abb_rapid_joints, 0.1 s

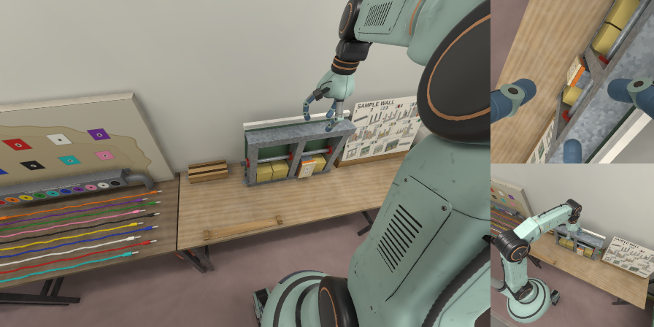R joints 19 11 86 2 78 -18, 449 -144 423, 0 1 -100, 100 -2 0, 69, tips 0 -43 146, 37 21 146, -37 21 147. Torso joints 311. Base. Head -12 50. Camera 44 194 759, 63 -13 -77, -21 -98 0
MoveAbsJ [18.6,10.8,86.4,2.0,77.9,-17.9], vmax, fine, tool0;
g_MoveTo 69.3;
Set_thumb [0.0,-43.0,146.4];
Set_index [36.9,21.1,146.4];
Set_middle [-36.7,21.5,146.8];
Set_torso [310.6];
Set_base [0.0,0.0,0.0];
Set_head [-11.9,50.1];

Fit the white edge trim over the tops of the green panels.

MoveAbsJ [18.8,10.3,87.0,1.9,78.2,-18.1], vmax, fine, tool0;
g_MoveTo 70.1;
Set_thumb [0.0,-43.1,146.4];
Set_index [37.7,21.8,146.3];
Set_middle [-36.8,21.7,146.8];
Set_base [-0.1,0.0,0.0];
